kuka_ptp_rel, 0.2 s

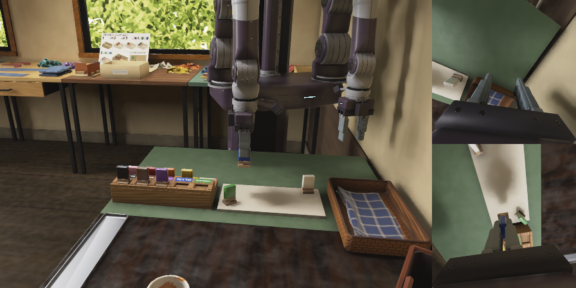R joints 4 21 22 129 5 8 102, 325 -203 146, 1 1 -100, 93 -36 0, 12. L joints -7 -1 48 123 0 10 5, 276 161 146, 0 0 -100, 5 100 0, 50. Torso joints 670. Base. Camera 1214 -479 525, -91 20 -36, 21 98 0

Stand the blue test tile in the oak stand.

R: PTP_REL {A1 8.91, A2 0.33, A3 0.08, A4 -1.20, A5 0.46, A6 0.81, A7 -9.36}
R: GRIP(8.7)
L: PTP_REL {A1 0.02, A2 -0.01, A3 0.00, A4 0.01, A5 0.03, A6 -0.01, A7 -0.06}
